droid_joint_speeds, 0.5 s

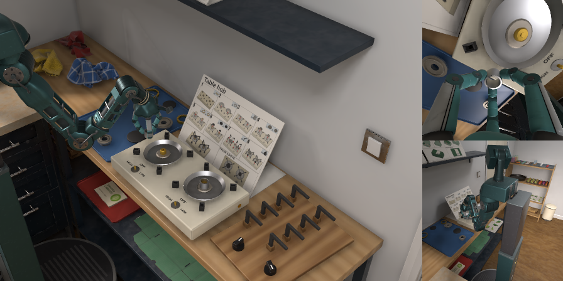R joints 32 22 122 22 -107 160, 443 -178 118, 0 1 -100, -100 -3 0, 27, tips 0 -21 153, 20 12 152, -19 11 153. Torso joints 689. Base. Camera -404 -1516 1343, 51 59 -63, 76 -66 0

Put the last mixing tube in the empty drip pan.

[0.29, 0.19, -0.30, -0.04, 0.12, 0.00, 0.91, 0.000, 0.000, 0.000, 0.000, 0.000, 0.000, 0.000, 0.002, 0.000, 0.000, 0.000, 0.000, 0.000]
